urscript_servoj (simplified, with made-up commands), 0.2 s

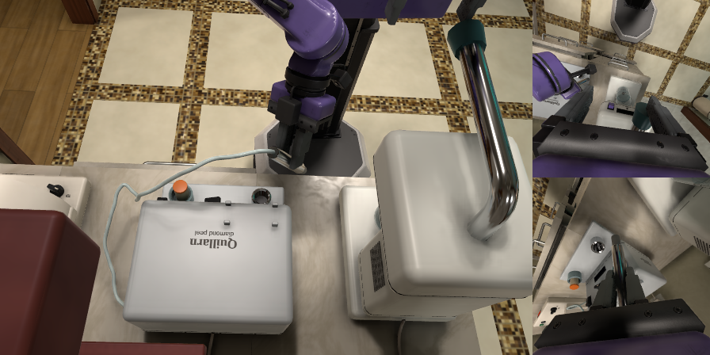R joints 145 49 41 122 65 76 -90, 517 -240 198, 47 -14 -87, 66 71 24, 21. L joints 152 -4 59 65 19 -119 94, 420 -61 420, 0 0 -100, 0 100 0, 94. Torso joints 782. Camera 856 -333 784, -46 8 -89, 6 100 5
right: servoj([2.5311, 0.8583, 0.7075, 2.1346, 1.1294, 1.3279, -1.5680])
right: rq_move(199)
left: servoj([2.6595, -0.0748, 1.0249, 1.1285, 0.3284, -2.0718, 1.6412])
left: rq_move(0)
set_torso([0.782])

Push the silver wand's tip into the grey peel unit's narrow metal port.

right: servoj([2.5512, 0.7913, 0.6485, 2.2455, 0.9216, 1.3113, -1.4769])
right: rq_move(228)
left: servoj([2.6601, -0.0734, 1.0250, 1.1304, 0.3272, -2.0702, 1.6404])
